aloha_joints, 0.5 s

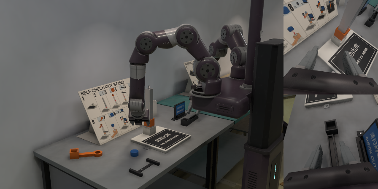R joints 33 47 69 39 -142 -64 -158, 372 -242 55, -8 71 -70, 99 11 -1, 48. L joints 36 33 54 90 87 49 3, 398 224 123, 43 -61 -66, -82 -58 0, 67. Torso joints 811. Base. Camera -547 1308 676, 63 -73 -27, -76 -65 -1
[0.620, 0.575, 0.946, 1.571, 1.525, 0.847, 0.060, 0.71, 0.569, 0.818, 1.205, 0.676, -2.482, -1.113, -2.755, 0.51, 0.811, 0.000, 0.000, 0.000]

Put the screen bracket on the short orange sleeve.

[0.620, 0.575, 0.946, 1.571, 1.524, 0.847, 0.060, 0.71, 0.502, 0.889, 1.235, 0.651, -2.398, -1.032, -2.789, 0.51, 0.811, 0.000, 0.000, 0.000]
